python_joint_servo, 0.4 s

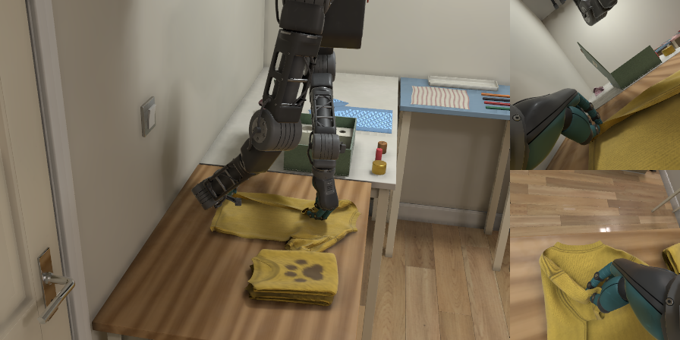R joints -1 10 -97 83 -3 -74 -35, -1 18 34, 43 -43 -79, -54 58 -61, 0, tips 17 51 120, 30 55 125, 4 57 126, -13 51 122. L joints 6 11 -48 50 116 -53 -130, 269 -41 27, -3 -57 -82, 4 82 -57, 0, tips 16 -49 120, 24 -57 125, 3 -55 124, -12 -52 122. Torso joints 633. Base. Camera -72 1683 965, 14 -89 -44, -99 -16 2
right.servo_j([-0.017, 0.168, -1.700, 1.447, -0.054, -1.284, -0.619])
right.gripper.move(0.000)
right.move_thumb(0.017, 0.051, 0.120)
right.move_index(0.030, 0.055, 0.125)
right.move_middle(0.004, 0.057, 0.126)
right.move_ring(-0.013, 0.051, 0.122)
left.servo_j([0.111, 0.194, -0.838, 0.875, 2.018, -0.927, -2.273])
left.gripper.move(0.000)
left.move_thumb(0.016, -0.049, 0.120)
left.move_index(0.024, -0.057, 0.125)
left.move_middle(0.003, -0.055, 0.124)
left.move_ring(-0.012, -0.052, 0.122)
torso.move(0.633)
base.move(0.000, 0.000, 0.000)

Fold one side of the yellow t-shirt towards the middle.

right.servo_j([-0.017, 0.160, -1.699, 1.440, -0.052, -1.284, -0.621])
right.move_thumb(0.020, 0.076, 0.105)
right.move_index(0.020, 0.037, 0.116)
right.move_middle(0.005, 0.045, 0.120)
left.servo_j([0.109, 0.204, -0.833, 0.880, 2.019, -0.935, -2.272])
left.move_thumb(0.020, -0.074, 0.105)
left.move_index(0.019, -0.036, 0.115)
left.move_middle(0.004, -0.046, 0.119)
